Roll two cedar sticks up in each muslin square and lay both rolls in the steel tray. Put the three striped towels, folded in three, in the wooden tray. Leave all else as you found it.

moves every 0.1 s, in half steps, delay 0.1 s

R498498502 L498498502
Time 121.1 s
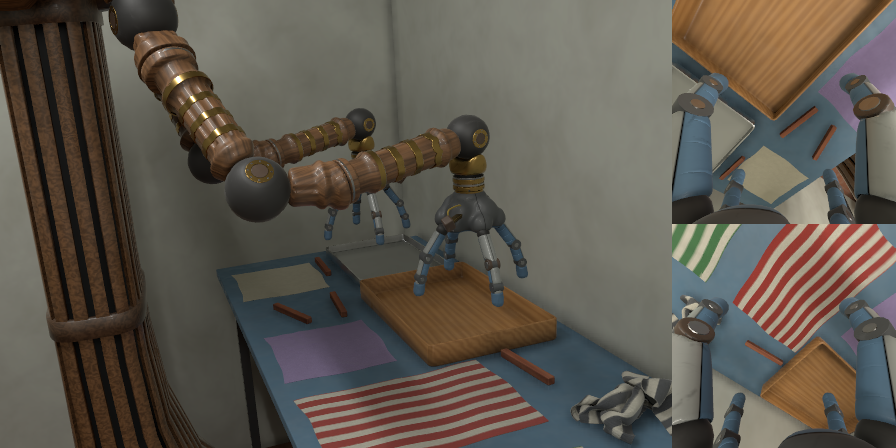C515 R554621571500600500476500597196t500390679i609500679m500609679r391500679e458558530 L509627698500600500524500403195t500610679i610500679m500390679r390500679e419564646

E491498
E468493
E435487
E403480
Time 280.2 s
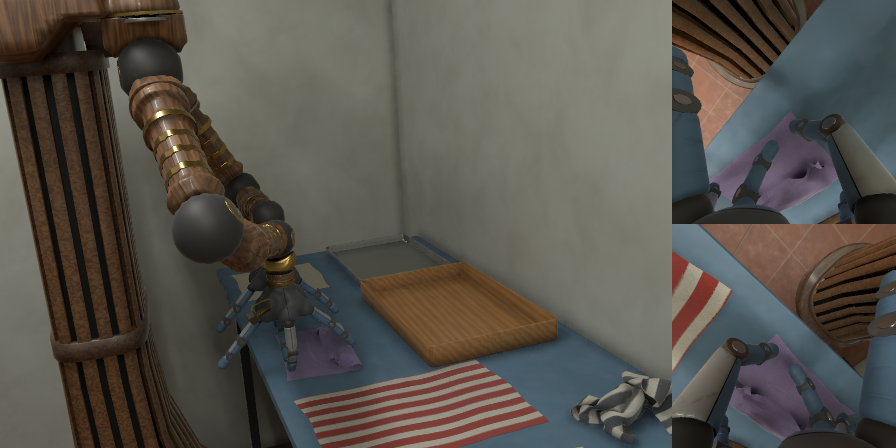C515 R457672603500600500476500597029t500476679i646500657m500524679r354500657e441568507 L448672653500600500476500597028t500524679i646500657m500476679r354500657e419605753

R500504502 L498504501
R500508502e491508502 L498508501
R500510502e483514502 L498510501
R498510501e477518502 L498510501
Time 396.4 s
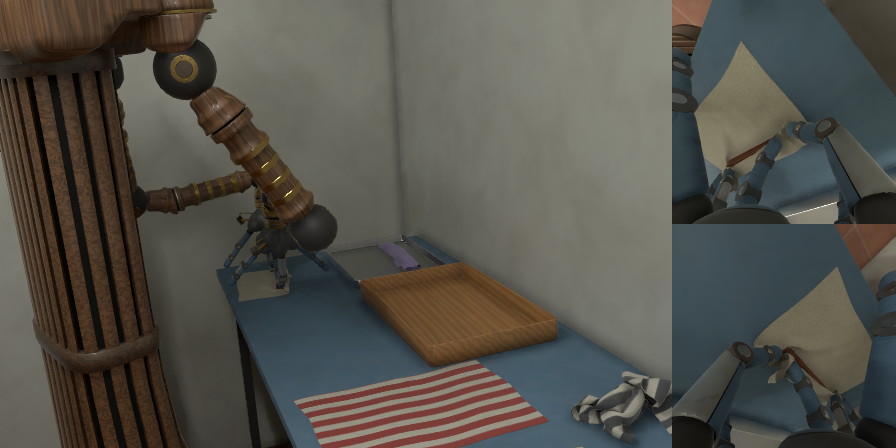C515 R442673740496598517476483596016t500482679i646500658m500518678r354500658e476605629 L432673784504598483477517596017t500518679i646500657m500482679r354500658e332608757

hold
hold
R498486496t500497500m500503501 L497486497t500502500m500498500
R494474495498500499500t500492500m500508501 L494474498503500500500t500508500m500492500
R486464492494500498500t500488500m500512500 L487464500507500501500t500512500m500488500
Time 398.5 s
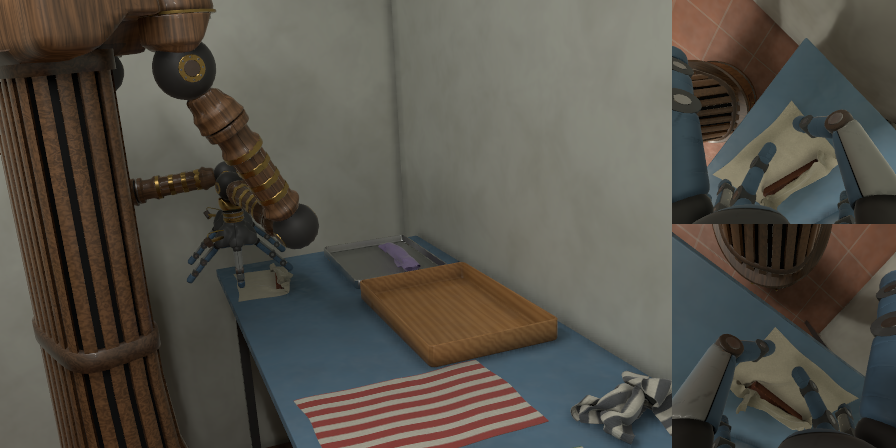C515 R414668733500600500485500599042t500469679i646500658m500530679r354500657e465607643 L405667779500600500481500598042t500531679i646500657m500470679r354500657e303597760

R498518499500498500500t500504498i499500501m500496498r501500501 L498520499502496501500t500497499i499500501m500505498r501500501e502492514
R498522499t500501500i500500499m500499500r501500500 L500524497500494500500t500498500i499500500m500501500r499500500e501492511
R497522500i500500499 L501520496500492500500e501494508
R498522499t500499501i501500499m500501501r499500499 L498520496500492500500i502500498e500498503
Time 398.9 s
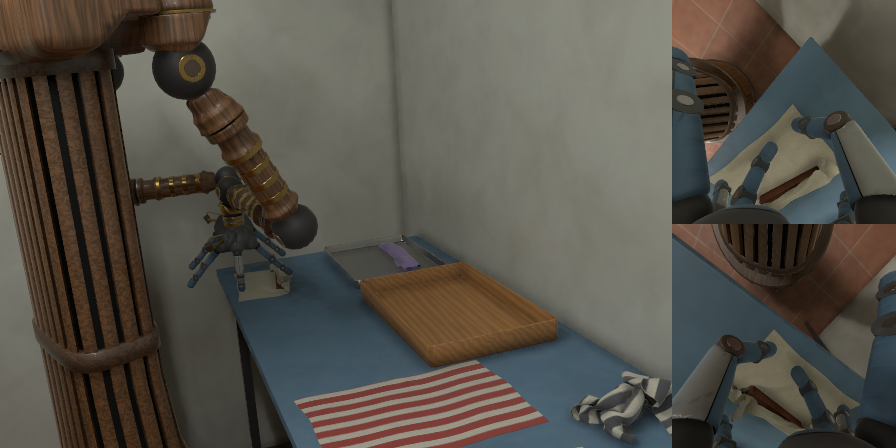C515 R413672734500600500484500599038t500471679i645500658m500529678r357500661e464607643 L405672779499600500476500597037t500528679i642500661m500472679r353500657e303596762

R498522499r495500496 L498522496501494498500r501500501e499506494
R498522499503498500500r495500496 L498522496501494498500i505500496
R498520499 L498520496500494500500i504500496
R500510500 L500510497i502500498
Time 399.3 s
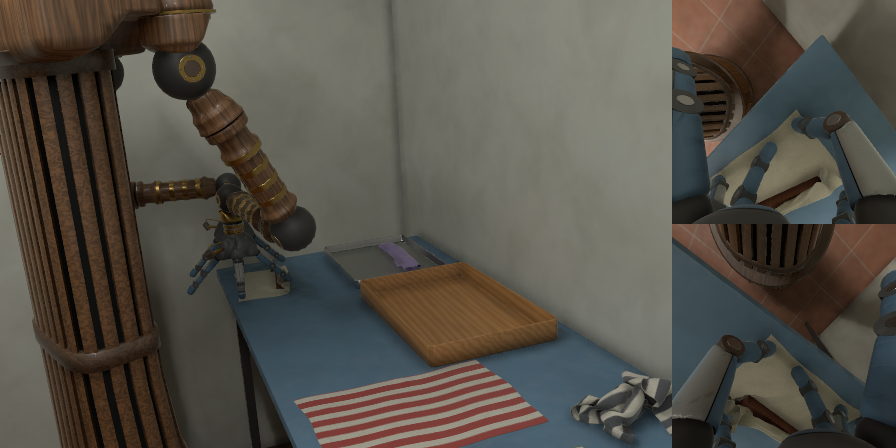C515 R413678734500600500483500599038t500471679i646500657m500529679r354500658e463608642 L405678779500600500471500596037t500528679i645500658m500471679r354500658e303597761

R498502499500500500500 L500502497
hold
Lt500501500
Rt500502500m500498500 Lt500498500m500502500
Rt500505500m500496500 L500502497t500496500m500505500
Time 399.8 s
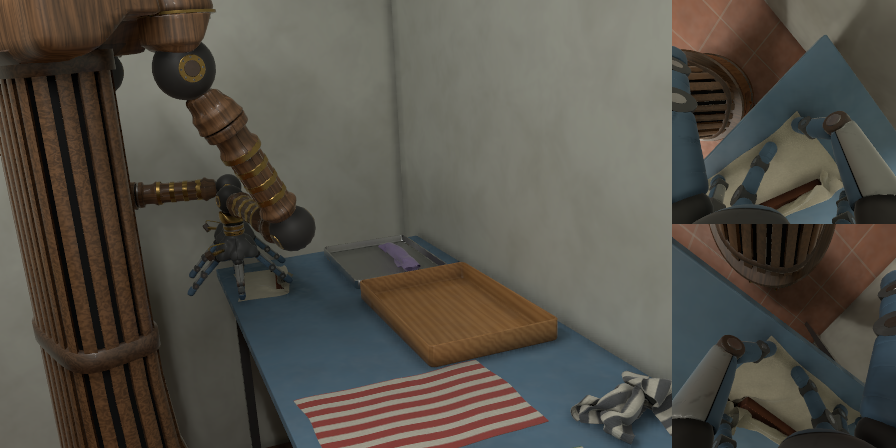C515 R413678734500600500483500599037t500472679i646500657m500529679r355500659e463608642 L405678779500600500471500596037t500528678i646500657m500472679r354500658e303597761

R500502500m500496500 L501502496
R500502500t500504500m500495500 Lt500496500m500505500
R500502500t500504500m500495500 L500502497t500496500m500505500
R500502500t500504500m500495500 L500502497t500496501m500505500
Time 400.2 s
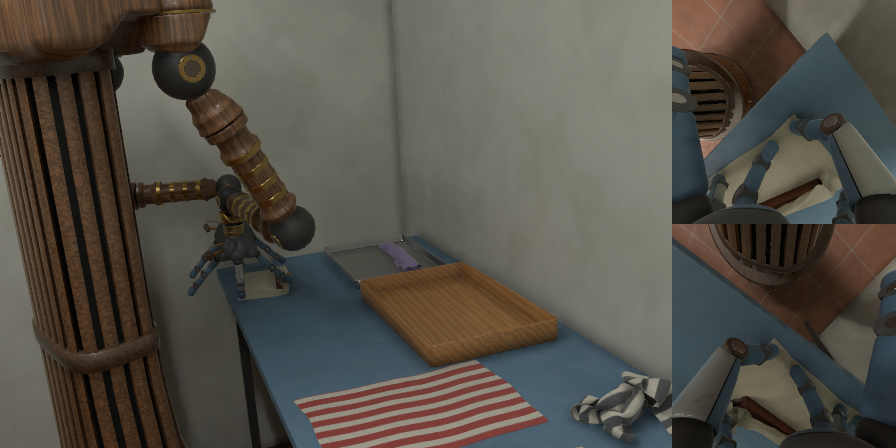C515 R413678735500600500483500599028t500478678i646500657m500525679r355500659e463607643 L405678778500600500471500596027t500523678i646500657m500476679r354500658e303597761

Rt500504500m500495500 L500502497t500496501m500505500
R498502499t500504501m501500500 L498502496t500496501m499500500
Rt500504501m500501500 L499504494t500495500
R501504498t500505500 Lt500495500
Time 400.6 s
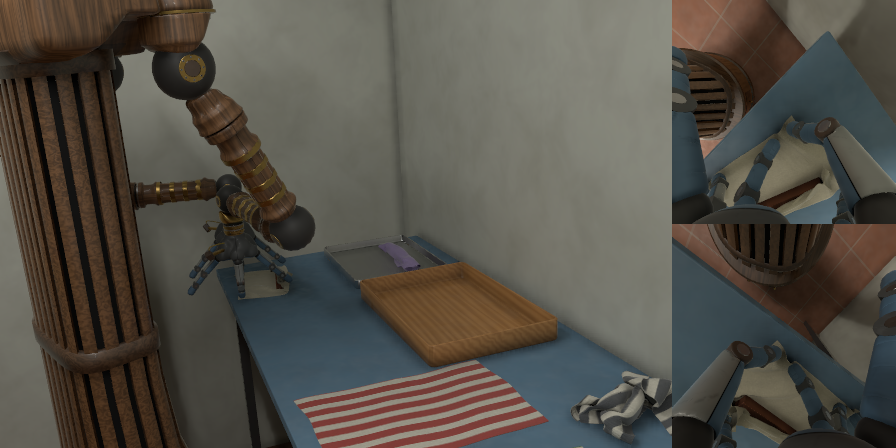C515 R413678735500600501483499599020t500483679i646500657m500522679r355500659e463607643 L405677778500600500471500596019t500517679i646500657m500478679r354500658e303597761

R500504500t500505500 L501502496t500495500m500499500
Rt500505500 L499502494t500496500
R500502500t500504500 L501502493t500496500
R500502500t500504500 Lt500496500
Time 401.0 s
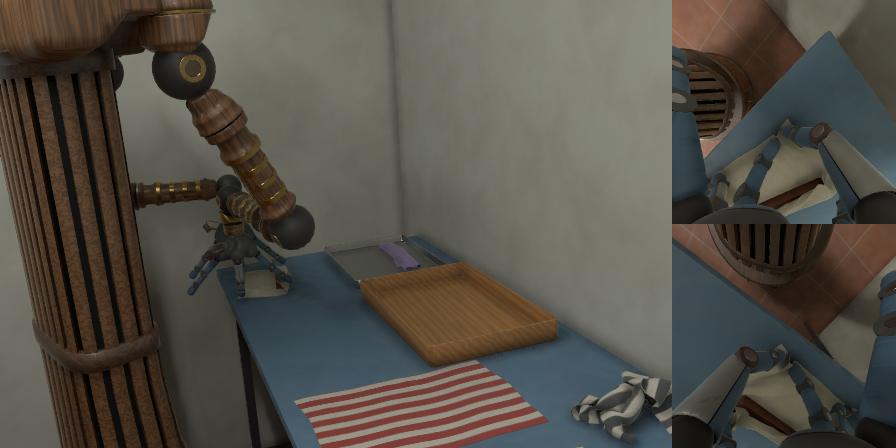C515 R413678736500600500483500599012t500491678i646500657m500522678r355500659e462607644 L405678777500600500471500596011t500509678i646500657m500479678r354500658e303597760

R500502500t500504501 Lt500497501
R500502500t500504501 Lt500497501
Rt500504502 L501502496t500496502
Rt500506496i497500503m500489495r500499500 Lt500495500i499500501m500506498
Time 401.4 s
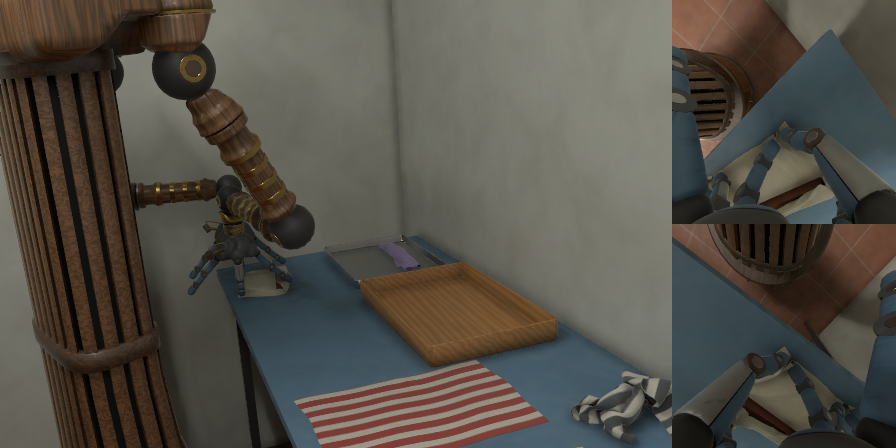C515 R413678736500600500483500599004t500498679i646500657m500522679r355500659e462607644 L406678777500600500471500596005t500502679i646500657m500478679r354500658e303597760

Rt500512490i493500506m500478488r504500503 Lt500491493i494500505m500518492r503500503
Rt500516486i492500506m500471482r508500506 Lt500485487i493500506m500527484r507500506
Ri492500506m500473484r509500507 Lt500483486i492500506m500528483r509500508
Ri492500506r509500507 Lt500482487i492500506m500526484r508500506
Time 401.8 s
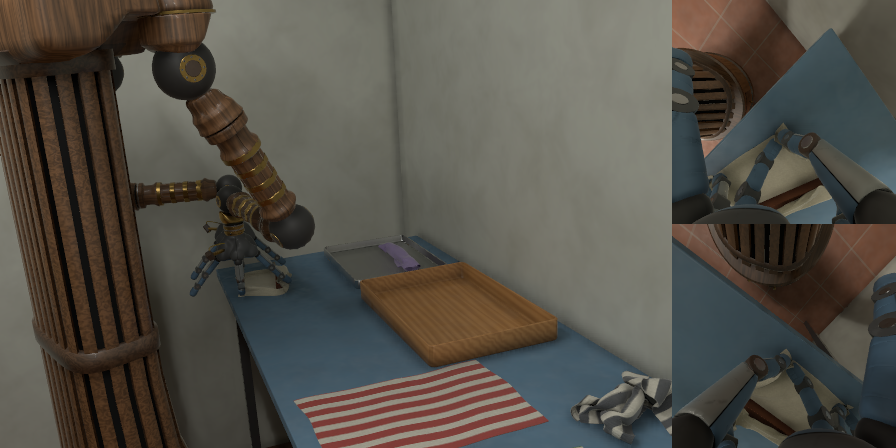C515 R413678736501600500483500599000t500499677i639500663m500518677r361500663e462607644 L406678777500600500471500596000t500502678i641500662m500483677r359500662e304598760

R498496496t500515489i492500505m500477486r507500505 L500496497t500484489i492500506m500523486r509500507
R500490497t500514490i492500505m500478487 L501490498498500499500t500485490i492500505m500522487r506500504
R504484498503500503500t500512492i492500505m500482490r501501500 L503484500i492500505m500520488
R504484498t500506496i492500505m500490495r499501499 L503482500497500500500t500486491i492500505m500520489r501500500
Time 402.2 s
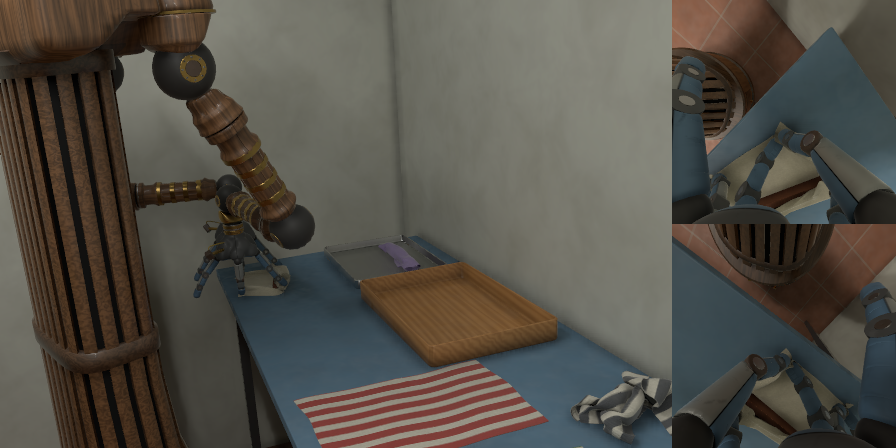C515 R413677736500600501483499599000t500499677i629500670m500517677r373499673e463607644 L406677777500600499471501596000t500502678i630500669m500483677r371500671e303597761

R504484498503498503500t500504498i491500505m500493497 L504482498496500499500i492500505m500519489
R504484498i491500504 L504482498t500487491i491500505
R503488497503500500500i493500504 L501486498498500499500i493500504
R501494498m500493497 Li495500502m500518490
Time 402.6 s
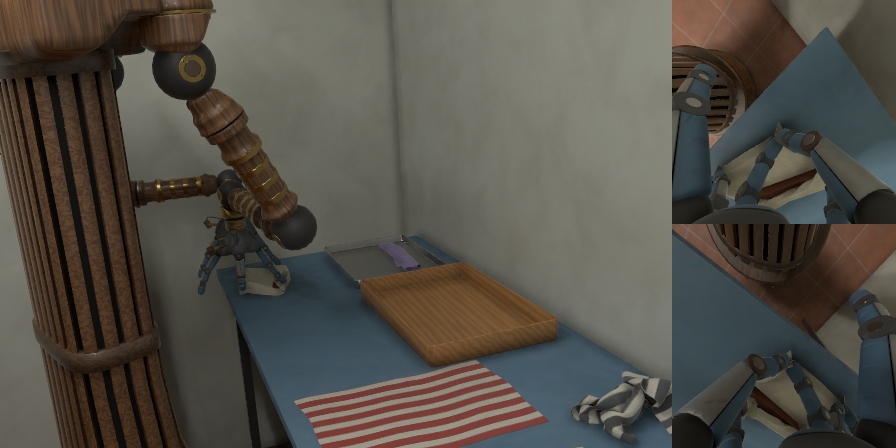C515 R414673736499600503482497598000t500498678i618500675m500518677r377500675e464607642 L407673777501600497471503596000t500502678i621500675m500483677r377500675e304597762

Ri498500501r494500496 Lt500487492i497500501
R500498497 Li498500501r494500496
Li499500501m500517490
hold
Li499500500
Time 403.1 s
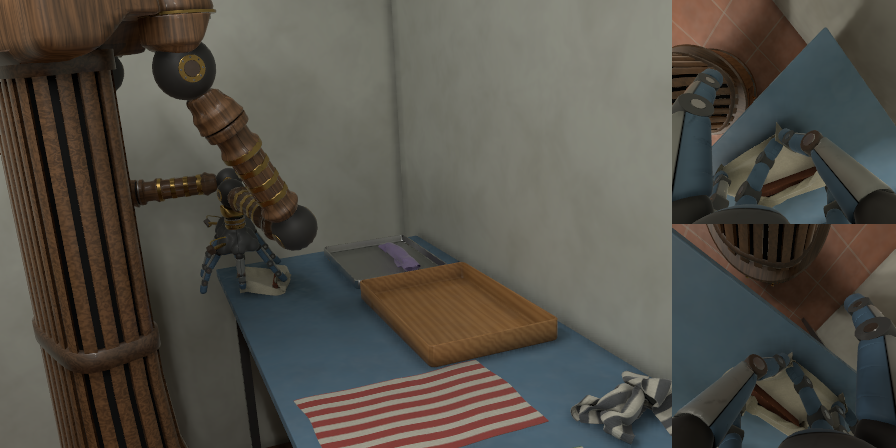C515 R414673736499600504483496598000t500498678i615500677m500518677r376500674e464607642 L407673777501600497471504596000t500502678i615500677m500484677r376500674e304597762

hold
L501498496
hold
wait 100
R503494497502502501500 L504492498500502500500
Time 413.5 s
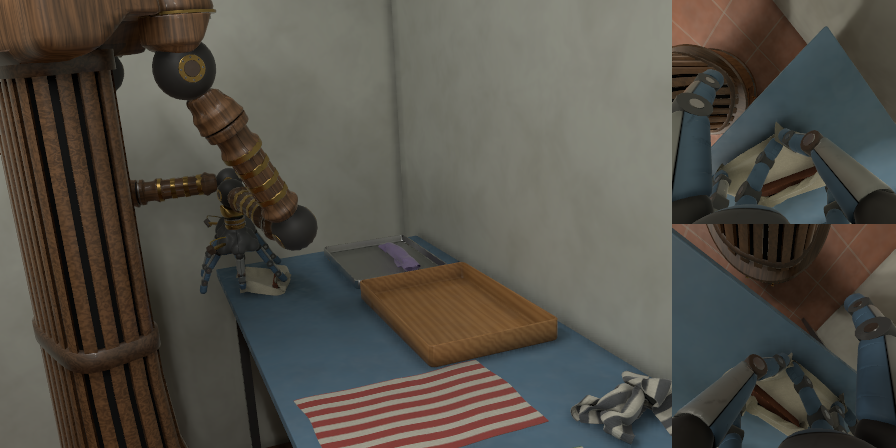C515 R414673736499600504483496598000t500498678i615500677m500518677r376500674e464607642 L407673777501600497471504596000t500502678i616500677m500484677r376500674e304597762

R505490497m500494497 L510484498499506502500t500488492m500516491e513502506
R510484498503504500500 L515478497497510500500
R514480498503506500500i501500500 L518472497496512499500t500488493
R514480498503506500500t500504498r494500496e511496496 L518470497496512499500t500489493m500515492
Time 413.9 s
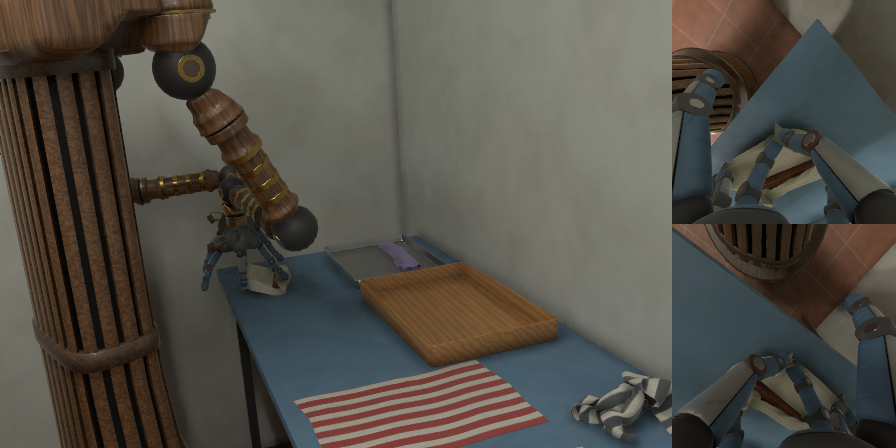C515 R416670737499600505486494599000t500498678i616500677m500518677r376500674e465607640 L410668776501600494478506597000t500502678i616500677m500484677r376500674e307596764

R512480497503504500500i501500499e512496494 L521472496498510499500
R515480497503504500500i501500499e509498492 L522472498498508499500
R518480497503504500500e509498492 L522472498497506500500
R518482497503504500500e509498492 L525474497497504500500
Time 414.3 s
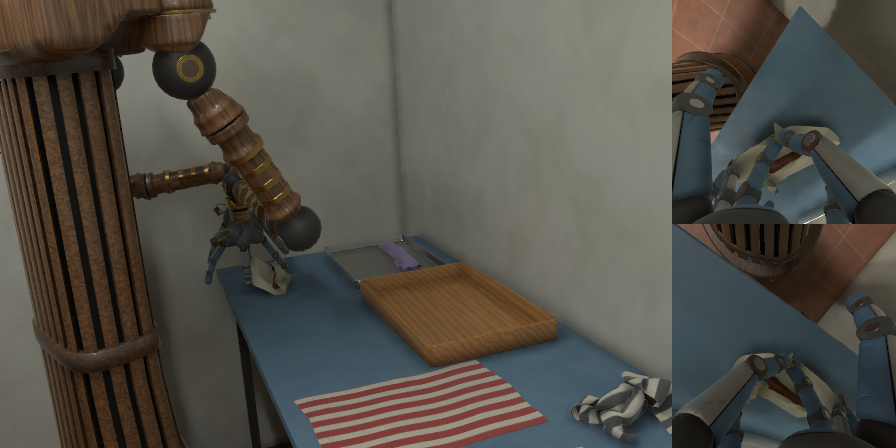C515 R420666737499600508489492599000t500498678i617500676m500518677r375500673e467607638 L415662776501600492484508598000t500502678i616500677m500484677r376500674e311595768

R520484498503506500500i501500500e509498492 L525476497497504500500
R520484498503506500500 L527478498497504500500
R522486498503504500500 L530480498497504497500
R525488497502504501500 L531482497498506499500
